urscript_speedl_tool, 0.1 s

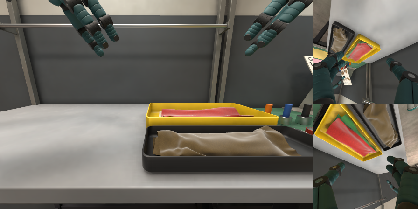R 202 -73 249, -49 80 34, -57 0 -82, 99, tips 0 -59 145, 12 57 147, -12 57 147. L -117 -72 254, 50 80 32, -54 -1 84, 99, tips 0 59 146, 12 -58 146, -12 -58 146. Base. Head 0 13. Camera 136, 0 22 98, 100 0 0

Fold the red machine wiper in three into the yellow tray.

speedl(in_tool([-0.019, 0.047, 0.001, 0.02, -0.03, 0.05]), a=5) # right
rq_move(54) # right
set_thumb([0.000, 0.000, 0.000]) # right
set_index([0.000, 0.000, 0.000]) # right
set_middle([0.000, 0.000, 0.000]) # right
speedl(in_tool([0.037, -0.004, -0.047, -0.02, -0.06, -0.07]), a=5) # left
rq_move(54) # left
set_thumb([0.000, 0.000, 0.000]) # left
set_index([0.000, 0.000, 0.000]) # left
set_middle([0.000, 0.000, 0.000]) # left
set_base([0.000, 0.000, 0.00])
set_head([0.00, 0.00])
